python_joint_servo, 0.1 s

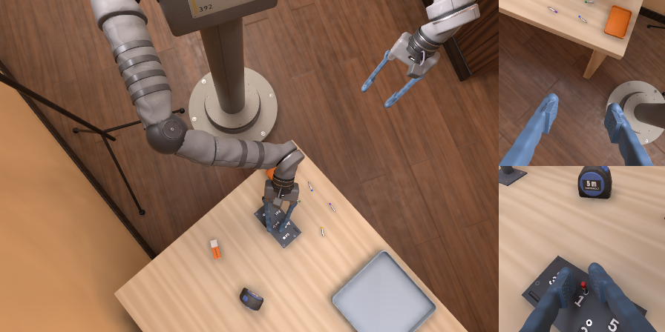R joints 81 3 -115 73 64 -94 -37, 703 -45 45, 72 -34 -61, -42 -91 0, 18. L joints 42 78 -27 124 129 -101 18, 441 328 246, 24 -35 -91, -82 -57 0, 60. Camera 637 -111 1053, -14 5 -99, 32 95 0
right.servo_j([1.418, 0.055, -2.007, 1.266, 1.114, -1.648, -0.638])
right.gripper.move(0.018)
left.servo_j([0.735, 1.357, -0.465, 2.156, 2.248, -1.771, 0.313])
left.gripper.move(0.060)

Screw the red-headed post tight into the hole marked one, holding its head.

right.servo_j([1.489, 0.265, -2.092, 1.520, 0.773, -1.220, -0.932])
left.servo_j([0.738, 1.355, -0.467, 2.155, 2.248, -1.776, 0.317])
